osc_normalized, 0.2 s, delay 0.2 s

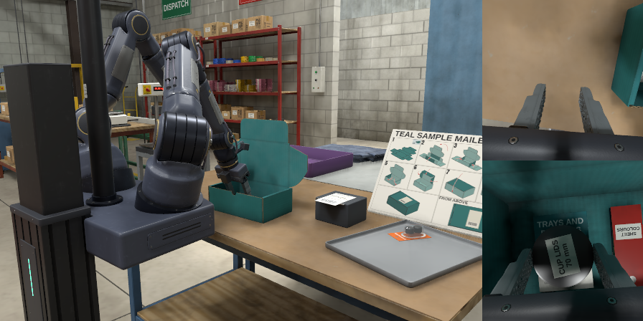R 488 10 53, 40 -1 -92, 0 -100 1, 68. L 450 204 147, 10 0 -99, 1 -100 0, 38. Base. Camera -543 -927 443, 73 66 -19, 67 -74 -2

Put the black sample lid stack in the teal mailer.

[-0.001, 0.002, -0.024, 0.001, -0.010, 0.000, -0.49, 0.000, 0.000, 0.000, 0.000, 0.000, 0.000, 0.31, 0.000, 0.000, 0.000]
